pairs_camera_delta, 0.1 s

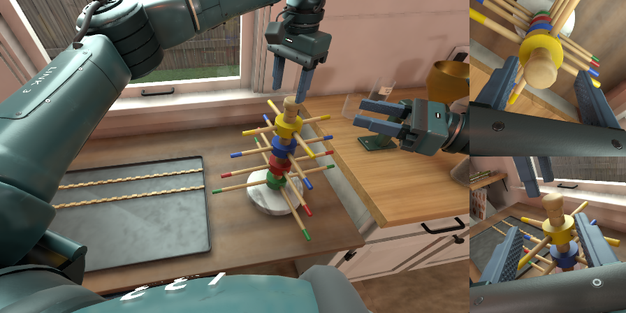R 256 -87 429, -85 -33 42, 53 -60 60, 56. L 118 -146 477, 0 70 72, -58 -58 57, 60. Base. Head 21 45. Camera 618, 0 -71 -71

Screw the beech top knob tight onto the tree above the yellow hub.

R: position x=+14 y=+5 z=-8 rotation rx=+0.0 ry=+0.0 rz=+0.1 | L: position x=-46 y=+5 z=-16 rotation rx=-0.1 ry=-0.1 rz=-0.1 | base forward=+0 left=+0 turn_left=+0.0 | head pan=-0.1 tilt=+0.0
